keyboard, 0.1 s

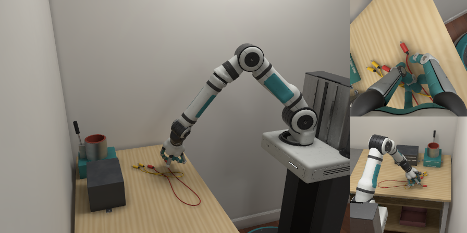R -30 724 1275, -21 86 47, 34 51 -79, 38, tips 0 28 100, 15 -5 146, 16 22 108, -16 21 108, -15 -5 147. Base. Camera 773, 0 37 93, 100 1 0

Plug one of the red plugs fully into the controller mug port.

> a2 f6 w6 j1
